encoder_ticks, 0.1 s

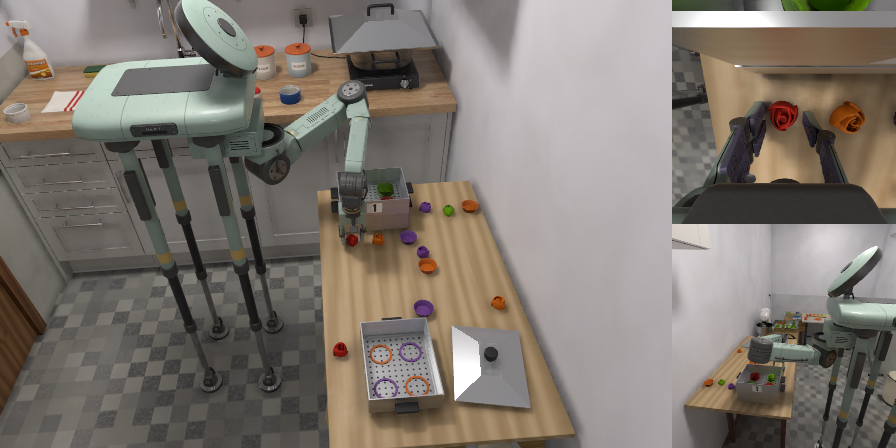R joints -40 107 94 142 81 84 -11, 483 -115 155, 0 17 -99, 100 1 0, 48. Torso joints 600. Base. Camera 422 -1357 1311, 1 75 -66, 100 -5 -4
1598,3262,3118,3665,2966,3001,1924,48,600,0,0,2048

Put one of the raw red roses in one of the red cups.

1598,3262,3118,3665,2966,3001,1924,33,600,0,0,2048
